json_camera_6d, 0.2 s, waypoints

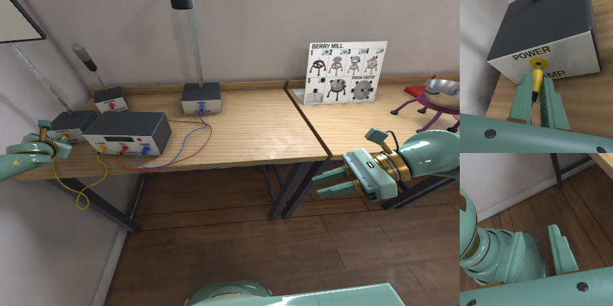R 226 83 388, -81 40 43, 9 -64 76, 29. L -672 -51 619, -47 -30 83, 76 35 55, 11. Base. Head -5 48. Camera 478, 0 -67 -74
{"right": {"position": [0.226, 0.083, 0.388], "rotation": [-0.579, -0.658, -0.482, 0.094, -0.641, 0.762], "gripper": 0.029}, "left": {"position": [-0.672, -0.051, 0.619], "rotation": [0.451, -0.890, -0.062, 0.758, 0.345, 0.553], "gripper": 0.011}, "base": [0.000, 0.000, 0.000], "head": [-0.091, 0.839]}

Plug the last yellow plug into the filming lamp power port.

{"right": {"position": [0.226, 0.083, 0.387], "rotation": [-0.582, -0.657, -0.479, 0.092, -0.639, 0.763], "gripper": 0.029}, "left": {"position": [-0.673, -0.051, 0.618], "rotation": [0.442, -0.895, -0.054, 0.762, 0.343, 0.549], "gripper": 0.000}, "base": [0.000, 0.000, 0.000], "head": [-0.090, 0.839]}
